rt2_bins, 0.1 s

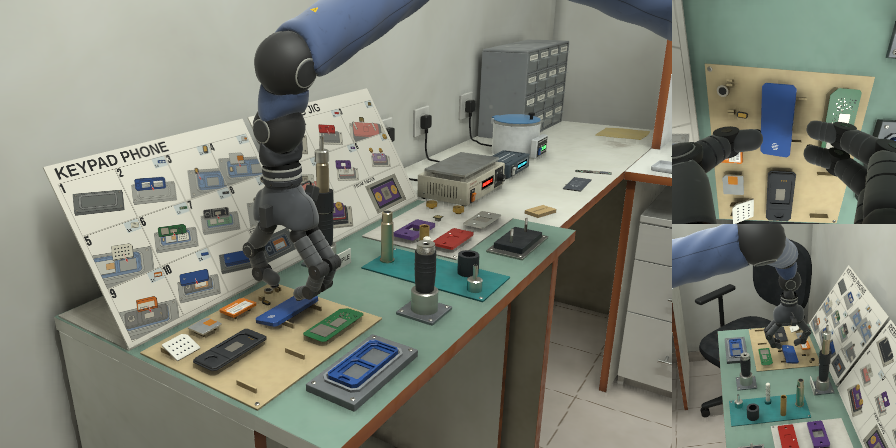R 754 -158 48, -1 0 -100, -98 18 1, 46, tips 0 -35 159, 15 34 160, -15 34 160. Camera 268 653 508, 41 -84 -35, -90 -43 -3

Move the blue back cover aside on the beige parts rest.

0 129 127 124 128 128 129 177 128 128 128 128 128 128 128 128 128
